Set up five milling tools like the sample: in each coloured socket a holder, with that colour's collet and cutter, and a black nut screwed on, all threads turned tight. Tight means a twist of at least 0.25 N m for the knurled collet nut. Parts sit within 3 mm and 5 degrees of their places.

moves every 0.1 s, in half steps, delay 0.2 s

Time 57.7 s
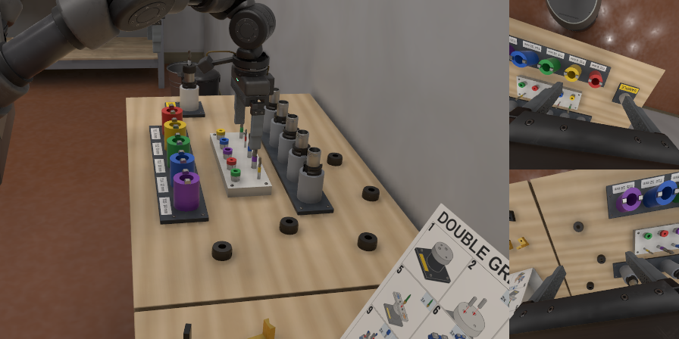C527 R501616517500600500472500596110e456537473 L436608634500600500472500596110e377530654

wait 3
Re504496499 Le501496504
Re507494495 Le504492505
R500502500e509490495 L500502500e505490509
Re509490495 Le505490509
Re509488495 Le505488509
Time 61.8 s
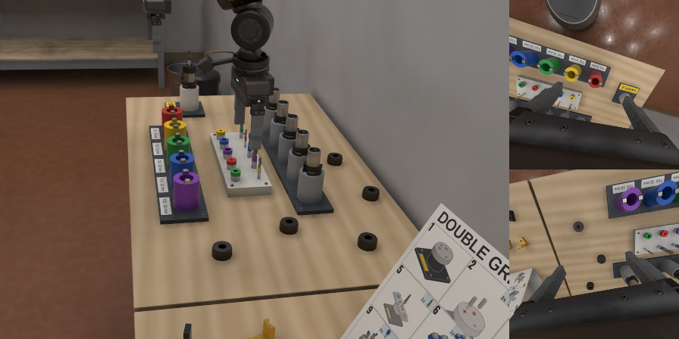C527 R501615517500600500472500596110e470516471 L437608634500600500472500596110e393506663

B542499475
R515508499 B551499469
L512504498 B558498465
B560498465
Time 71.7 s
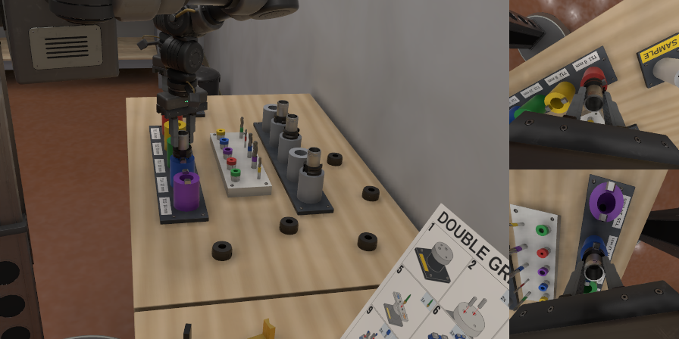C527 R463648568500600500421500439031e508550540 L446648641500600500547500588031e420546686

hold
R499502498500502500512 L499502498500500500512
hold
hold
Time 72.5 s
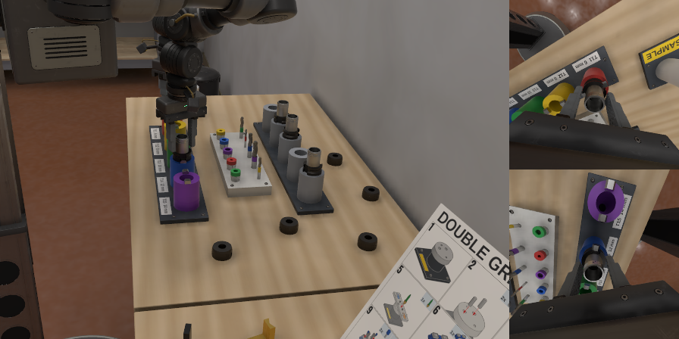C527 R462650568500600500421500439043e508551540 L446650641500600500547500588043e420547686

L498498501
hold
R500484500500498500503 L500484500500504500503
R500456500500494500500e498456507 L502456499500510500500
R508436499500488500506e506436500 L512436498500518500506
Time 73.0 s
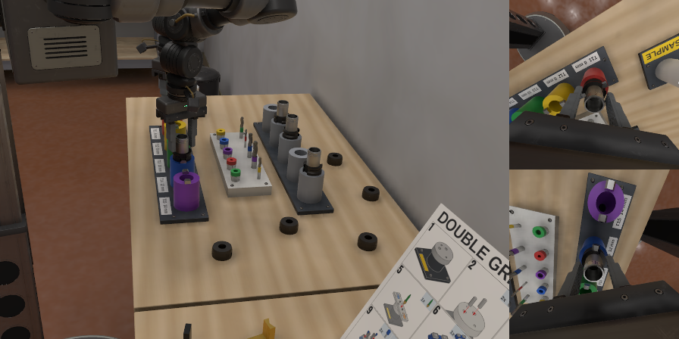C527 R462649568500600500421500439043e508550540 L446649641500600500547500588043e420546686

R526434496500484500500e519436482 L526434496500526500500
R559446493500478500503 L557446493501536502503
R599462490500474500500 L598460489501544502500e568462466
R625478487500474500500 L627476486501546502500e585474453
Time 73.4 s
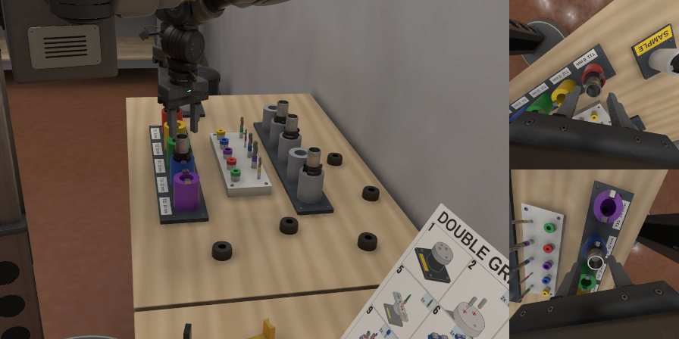C527 R466637567500600500426500432052e512538537 L449637641500600500559500580052e423537685

R638486486500474500500 L640486486500548500500e588478445
R638492486500472500500 L637492484500548500500
R634494486500472500500 L634494486499546498500
R632498487500472500500 L632498487499546498500
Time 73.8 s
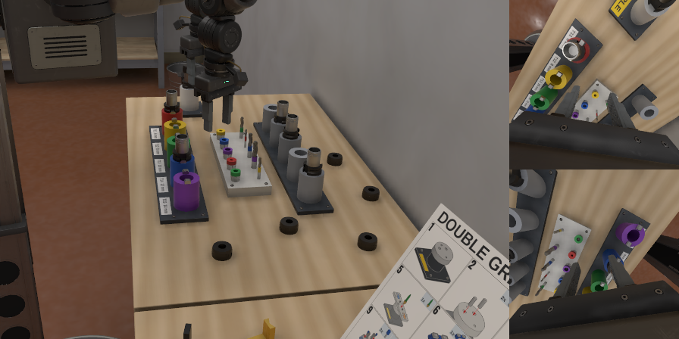C527 R491633565500600500440500420052e521532520 L475633638499600500582501557052e440532674

R632500487500472500500e514484458 L632500488501546497500
R634504488500472500500 L634506488502546499500e584504406
R634510486501476497500 L634510488502540499500e584510394
R617514488501480497500 L618514490501532497500
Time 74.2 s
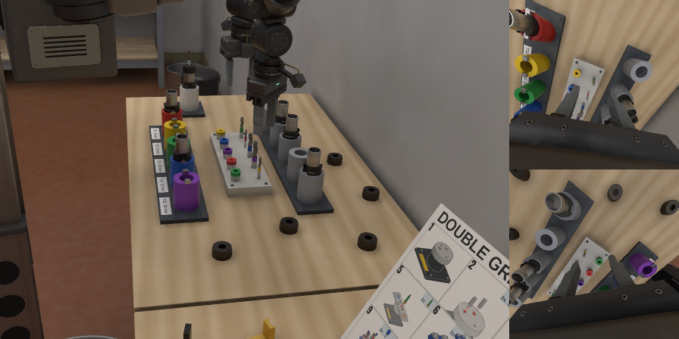C527 R518633562499600500458499409052e525529511 L502633635499600500596501527052e457533657

R588518490499486498500 L589520492501524497500
R552514495500490500500e502528499 L552516497501516497500
R520508501e504518494 L522508500
R501502502
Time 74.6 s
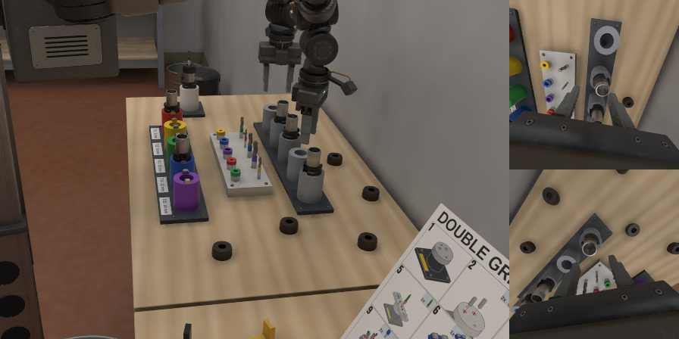C527 R540636559500600500469499405052e525532510 L524635632499600500600501505052e469538639

hold
L498502501500500500500
hold
hold
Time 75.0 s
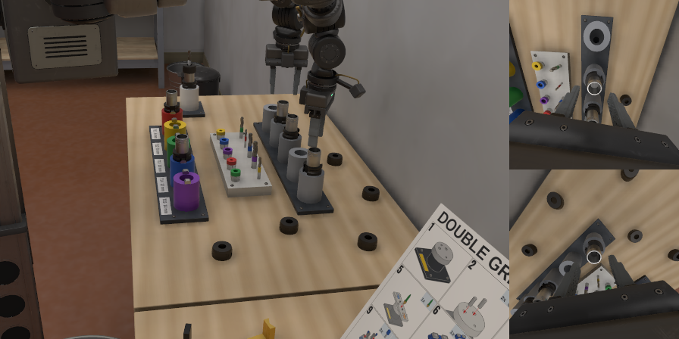C527 R541636560500600500471500404052e526533510 L525636633500600500600500504052e469538638

hold
hold
L499500503
L499500503
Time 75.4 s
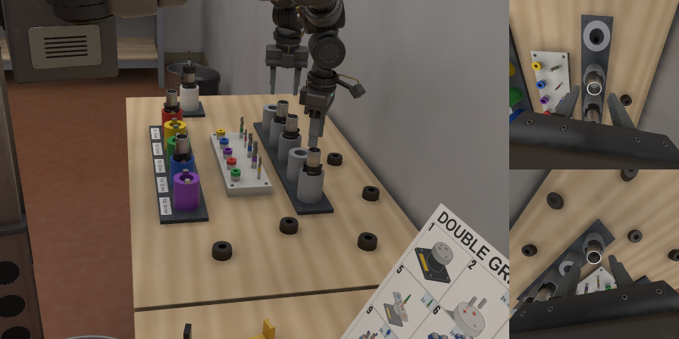C527 R541636559500600500471500404052e526533510 L525636633500600500600500504052e469538638

hold
hold
R500516500 L500516500
R499534498 L500534500e500534494
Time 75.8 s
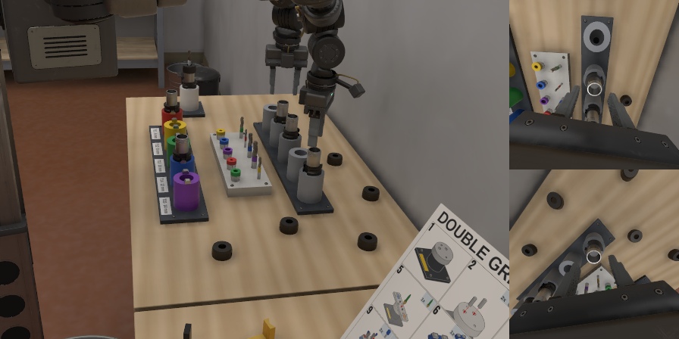C527 R541636559500600500471500404052e526533510 L525636633500600500600500504052e469539638

R499552498 L499552498e502550489
R502556499 L500556500
R501546502 L500546500
R500530500501500497460 L500530500500500500460
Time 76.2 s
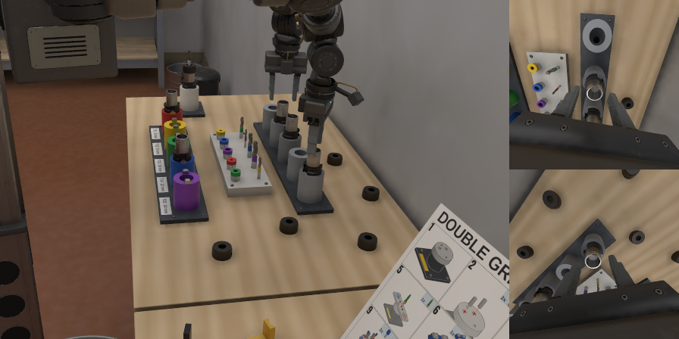C527 R541644559500600500470500404052e525540511 L525644633500600500600500504052e470547636

R500512500501500497460 L499514498500500500460
R497506499500500500460 L497504499500500500460
R497502499500500500460 L499500498500500500460
R499502498500500500469 L500500500500500500466
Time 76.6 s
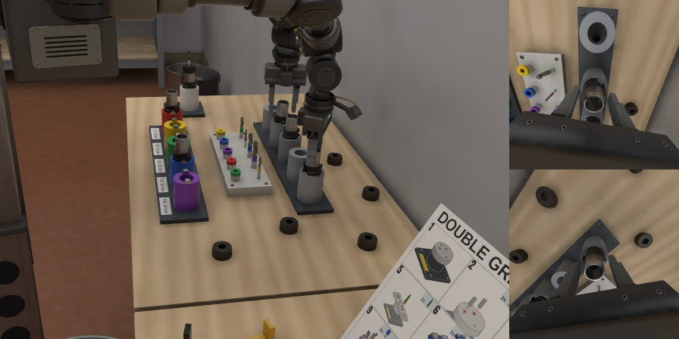C527 R541649559500600500471500404038e525543512 L525650633500600500600500504041e470550634

hold
hold
hold
hold
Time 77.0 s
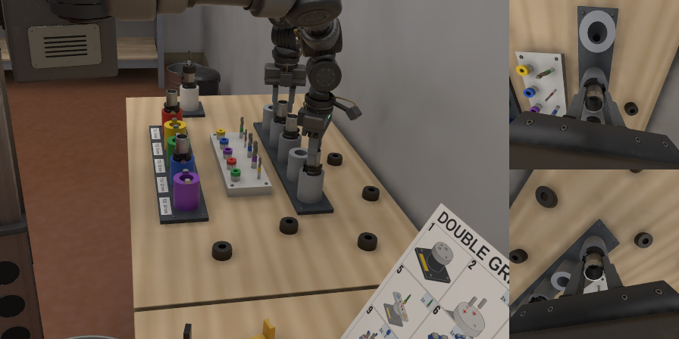C527 R541649559500600500471500404031e525543512 L525649633500600500600500504031e470550634

R499474498500494500500 L498472501
R499444498500486500500 L498442501
R500404500500476500500e509436478 L500404500500496500500
R491382499500468500500 L493382498500492500500
R475386497500460500500 L478384493501486497500
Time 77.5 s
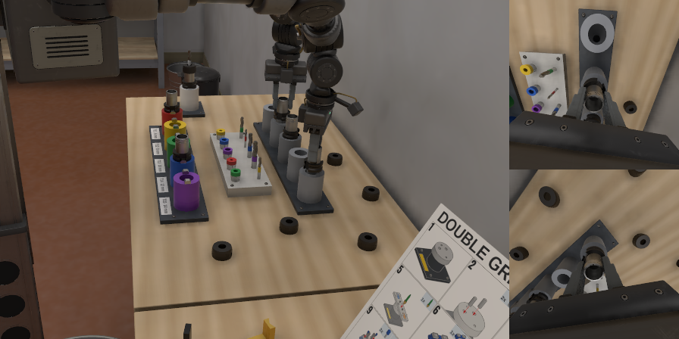C527 R542643559500600500477500403031e526536510 L525643633499600500600501504031e469543638

R453410490500456500500 L453410488500480500500
R422440485500452500500 L420442481500476500500e451448574
R395460478500452500500 L393462478498474501500
R374480471500452500500 L374478473498474501500
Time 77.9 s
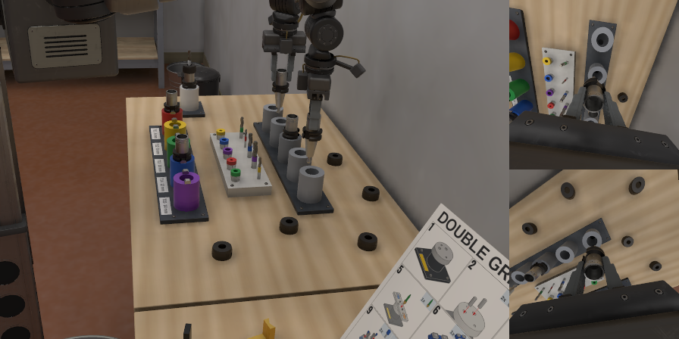C527 R535623558500600500505500400031e526521505 L519623631500600500599500515031e463529649

R369488470500452500500e496480500 L371488470498472501500
R368498468498452501500e492486518 L370498468500472500500e450486553
R372504471499452503500e489494532 L371506470500472500500e457484540
R374512471501452502500e487504545 L372512471499472503500e461494534
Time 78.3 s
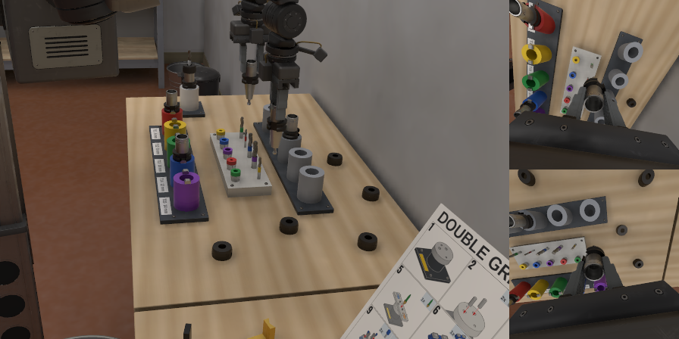C527 R511620553501600500538500408031e525517504 L495620626501600500594499533031e451526664

R374516473501452502500e482512560 L374516471499472503500e469510531
R376520472498456501500e475522576 L376520472499476503500e481520522
R381524474498462501500e469530587 L381524472498480501500e485526516
R407524480500472500500e469532576 L406526478498484501500e497528508
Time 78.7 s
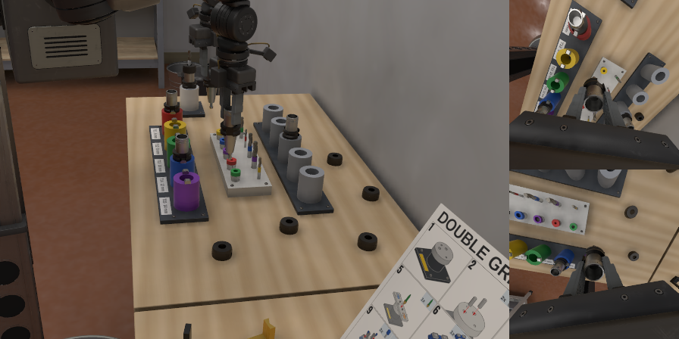C527 R485623547501600501567500426031e521519516 L470623621501600500586499551031e445528670

R434522484501480502500e474530557 L434524484499488503500e500526500
R469514490499490503500e485518529 L469514490e503516497
Re497506508 L490504495e499506498
R501498497500500500500 L501498497500498500500e500496500
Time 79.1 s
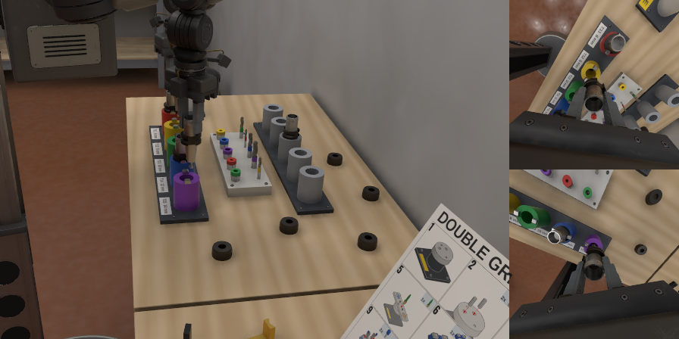C527 R468628544500600500579500439031e516525528 L452628617500600500580500559031e444533671

hold
L497496499
R498496501
hold
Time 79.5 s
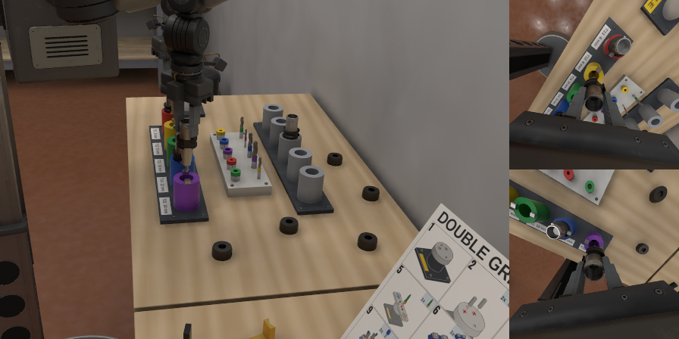C527 R468628543500600500580500440031e516525528 L452628617500600500580500560031e444533671

hold
hold
R502498499 L501496497
L501496497
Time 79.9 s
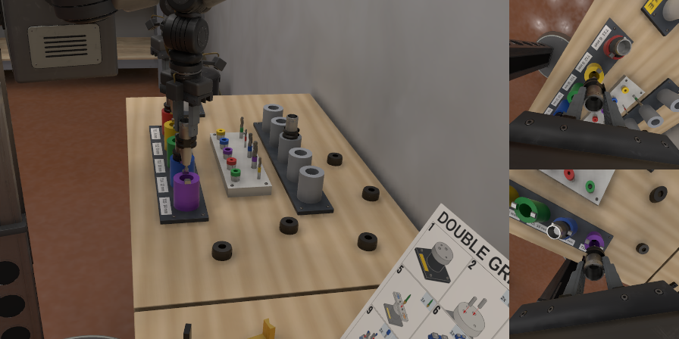C527 R468628543500600500580500440031e516525528 L452628617500600500580500560031e444533671

hold
R499496498
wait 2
R499520498 L497518499
R497544497 L498542501
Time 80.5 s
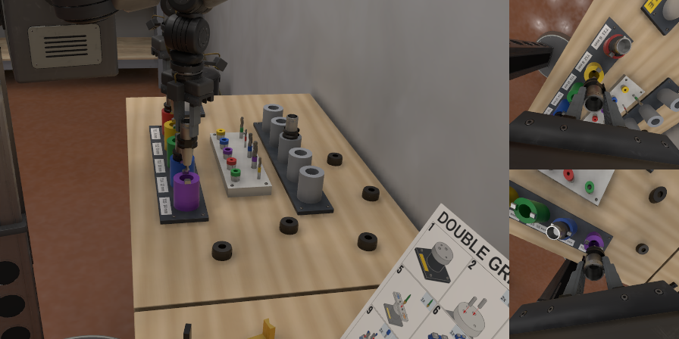C527 R468628543500600500580500440031e517525528 L452628617500600500580500560031e445533670

R497566497 L498566501
R500570500 L501572502
R500564500e501558502 L500564500
R499548498e499544498 L497548499
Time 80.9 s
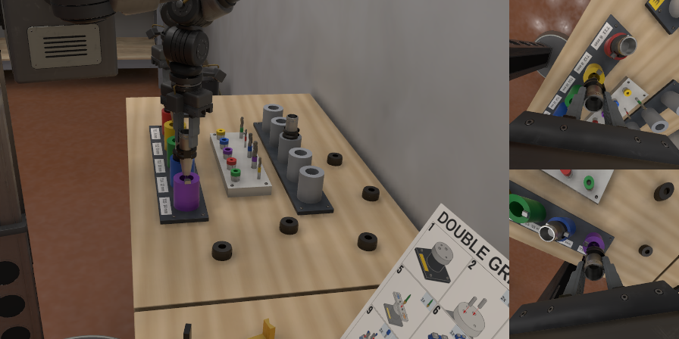C527 R468638543500600500580500440031e517538528 L452638617500600500580500560031e445544671

R497532499e497532499 L497530497
R497522497e500526496 L497522497
R499512498e501512497 L499510498
hold
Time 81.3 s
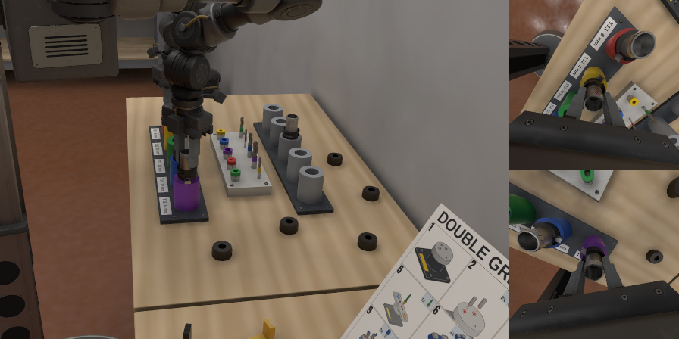C527 R468648543500600500580500440031e517547528 L452648617500600500580500560031e444551670

hold
hold
R499502498500498500512 L500502500500498500512
hold
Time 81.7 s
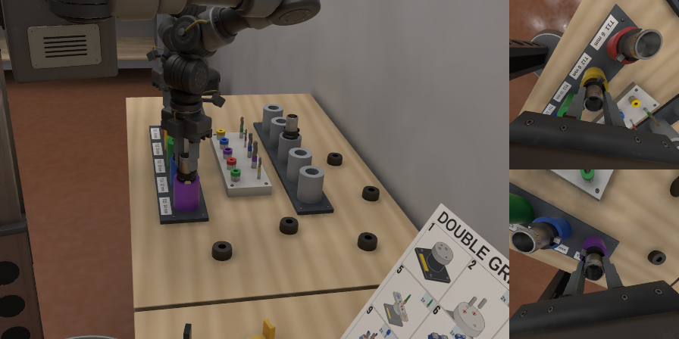C527 R468649543500600500580500440031e517547528 L452649617500600500580500560031e444551670

L500502500500500500500
hold
hold
R500500500
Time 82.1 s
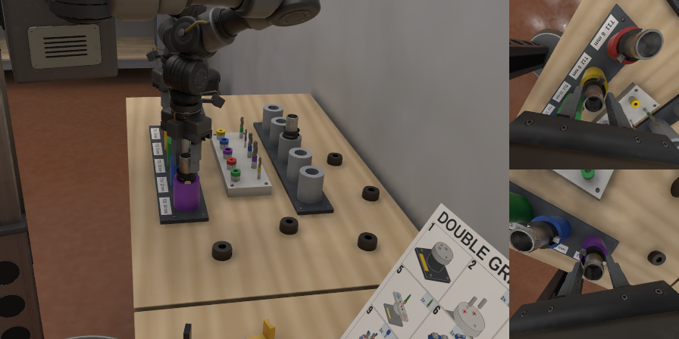C527 R468650543500600500580500440043e517547528 L452650617500600500580500561043e444552670

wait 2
R500474500 L500470500500502500503
R502444499 L504442499500504500506
R511414494 L518430497500506500500
R523404483 L538440494500508500509e518438487
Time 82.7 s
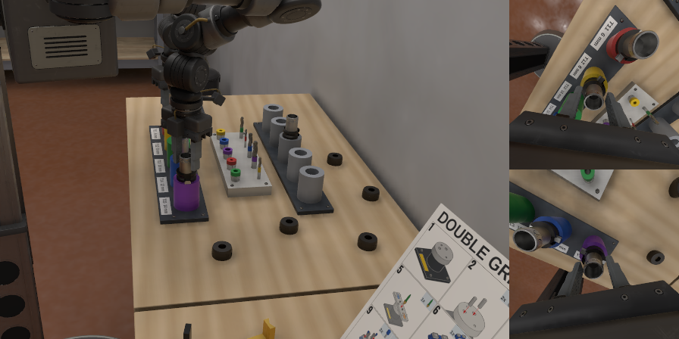C527 R468644543500600500580500440043e517542528 L452644617500600500580500559043e444547671

R549406466 L577452490500510500500
R573420451 L613468487501512502500
R591434440e538422362 L633482484501512502500
R596442436e529432350 L639488484500512500500
